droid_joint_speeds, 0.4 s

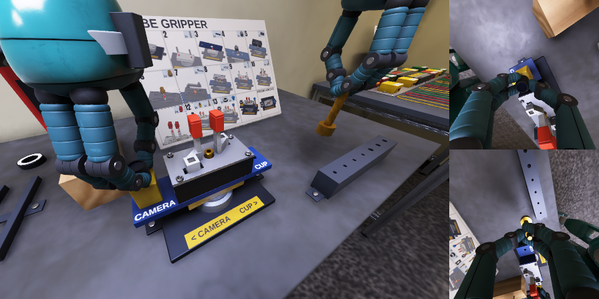R joints 81 58 -61 106 92 -97 -130, 432 -176 172, -2 -1 -100, -97 -26 3, 0, tips 0 -6 143, 12 5 145, -12 3 145. L joints 105 53 -99 124 -81 66 84, 320 99 114, -7 0 -100, 100 -6 -7, 10, tips 0 14 144, 12 -14 146, -12 -14 145. Torso joints 487. Base. Head 0 38. Camera 194 0 237, 79 0 -61, 0 -100 0

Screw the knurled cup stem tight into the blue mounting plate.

[0.23, -0.62, -0.16, -0.05, -0.08, -0.04, -0.84, 1.00, 0.000, 0.000, 0.000, 0.000, 0.000, 0.000, 0.000, 0.000, 0.000, 0.01, 0.00, 0.00, 0.00, 0.00, 0.00, 0.01, 1.00, 0.000, 0.000, 0.000, 0.000, 0.000, 0.000, 0.000, 0.000, 0.000, -0.001, 0.000, 0.000, 0.000, 0.00, 0.00]
